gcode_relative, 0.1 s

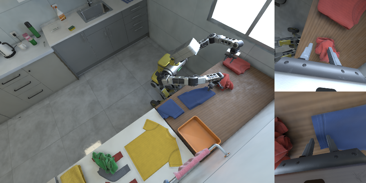R 455 88 38, -3 -10 -99, -24 -97 10, 41. L 435 376 202, 0 0 -100, 100 1 0, 51. Base. Camera 507 -866 1345, -43 29 -86, 73 67 -14

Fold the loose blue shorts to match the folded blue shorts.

T1 G91 G1 X-0.5 Y-1.0 Z-6.7
